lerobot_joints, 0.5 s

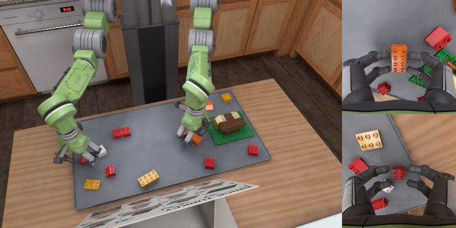R joints 17 1 63 33 139 121 -123, 540 -336 36, 0 0 -100, -43 -90 0, 35, tips 18 -25 131, 18 25 131, -18 25 131, -18 -25 131. L joints -18 5 35 66 130 135 93, 514 58 19, 0 0 -100, -58 82 0, 34, tips 18 25 130, 18 -25 130, -18 -25 131, -18 25 130. Torso joints 766. Base. Camera 1042 -136 806, -63 13 -76, 20 98 0
{"right_j1.pos": 16.9, "right_j2.pos": 1.3, "right_j3.pos": 63.1, "right_j4.pos": 33.4, "right_j5.pos": 138.7, "right_j6.pos": 120.9, "right_j7.pos": -123.1, "right_grip.pos": 27, "right_thumb_x.pos": 18.4, "right_thumb_y.pos": -25.3, "right_thumb_z.pos": 130.6, "right_index_x.pos": 18.4, "right_index_y.pos": 25.3, "right_index_z.pos": 130.8, "right_middle_x.pos": -18.4, "right_middle_y.pos": 24.6, "right_middle_z.pos": 130.8, "right_ring_x.pos": -18.4, "right_ring_y.pos": -25.0, "right_ring_z.pos": 131.0, "left_j1.pos": -17.8, "left_j2.pos": 5.0, "left_j3.pos": 35.4, "left_j4.pos": 66.0, "left_j5.pos": 129.5, "left_j6.pos": 135.1, "left_j7.pos": 92.8, "left_grip.pos": 27, "left_thumb_x.pos": 18.5, "left_thumb_y.pos": 24.6, "left_thumb_z.pos": 130.2, "left_index_x.pos": 18.4, "left_index_y.pos": -24.9, "left_index_z.pos": 130.1, "left_middle_x.pos": -18.4, "left_middle_y.pos": -25.3, "left_middle_z.pos": 130.7, "left_ring_x.pos": -18.4, "left_ring_y.pos": 24.7, "left_ring_z.pos": 130.1, "t1.pos": 766.1, "forward.pos": 0.0, "left.pos": 0.0, "turn_left.pos": 0.0}

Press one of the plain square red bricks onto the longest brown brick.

{"right_j1.pos": 16.9, "right_j2.pos": 1.3, "right_j3.pos": 63.0, "right_j4.pos": 33.4, "right_j5.pos": 138.7, "right_j6.pos": 120.8, "right_j7.pos": -123.1, "right_grip.pos": 27, "right_thumb_x.pos": 18.4, "right_thumb_y.pos": -25.3, "right_thumb_z.pos": 130.6, "right_index_x.pos": 18.4, "right_index_y.pos": 25.4, "right_index_z.pos": 130.8, "right_middle_x.pos": -18.4, "right_middle_y.pos": 24.7, "right_middle_z.pos": 130.7, "right_ring_x.pos": -18.4, "right_ring_y.pos": -25.1, "right_ring_z.pos": 130.9, "left_j1.pos": -17.9, "left_j2.pos": 4.9, "left_j3.pos": 35.2, "left_j4.pos": 66.1, "left_j5.pos": 129.7, "left_j6.pos": 134.9, "left_j7.pos": 93.0, "left_grip.pos": 8, "left_thumb_x.pos": 18.4, "left_thumb_y.pos": 18.0, "left_thumb_z.pos": 129.2, "left_index_x.pos": 18.4, "left_index_y.pos": -15.9, "left_index_z.pos": 128.3, "left_middle_x.pos": -18.4, "left_middle_y.pos": -14.8, "left_middle_z.pos": 128.3, "left_ring_x.pos": -18.4, "left_ring_y.pos": 15.5, "left_ring_z.pos": 128.6, "t1.pos": 766.1, "forward.pos": 0.1, "left.pos": 0.2, "turn_left.pos": 0.0}
